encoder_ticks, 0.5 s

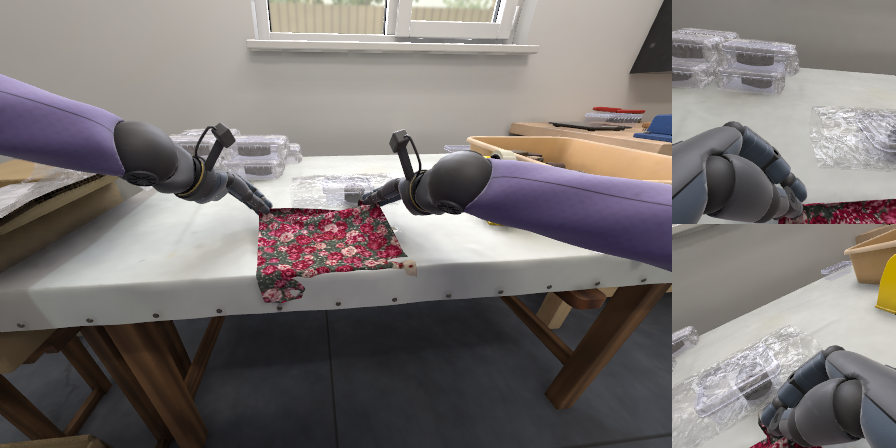R joints 57 27 -60 85 6 -47 130, 696 -118 807, 50 68 -53, 75 -65 -12, 0, tips 18 40 106, 26 42 107, 7 42 107. L joints 95 25 -114 74 43 -22 123, 700 88 802, 14 -67 -73, -95 -30 8, 0, tips 17 -36 107, 26 -42 107, 7 -42 107. Torso joints 246. Head -6 27. Camera 263 -9 989, 88 -9 -47, -10 -100 0
2694,2359,1365,3019,2122,1514,3522,0,18,40,106,26,42,107,7,42,107,3131,2335,751,2887,2537,1796,3444,0,17,-36,107,26,-42,107,7,-42,107,246,1984,2361

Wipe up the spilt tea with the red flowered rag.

2707,2300,1372,2942,2105,1464,3547,0,22,72,86,26,19,91,7,28,99,3111,2288,754,2808,2582,1775,3438,0,22,-74,86,26,-18,91,7,-27,99,246,1984,2360
